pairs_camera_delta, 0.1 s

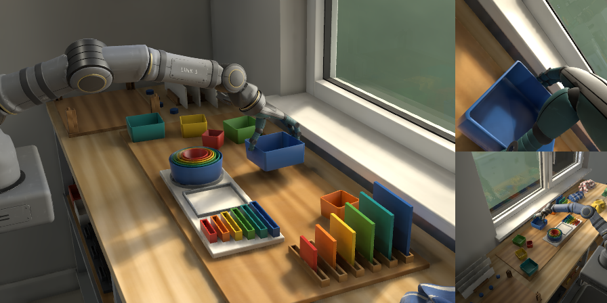R 112 -19 1461, 11 93 36, 91 -24 34, 81, tips 13 -21 98, 18 99 99, 4 98 100. Base. Camera 651, -4 -92 -39

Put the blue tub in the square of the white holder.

position x=-31 y=-17 z=-45 rotation rx=+0.0 ry=+0.9 rz=+0.4 thumb thumb_x=-1 thumb_y=+10 thumb_z=+4 index index_x=+0 index_y=-12 index_z=+5 middle middle_x=+0 middle_y=-9 middle_z=+2 | base forward=+0 left=+0 turn_left=+0.0
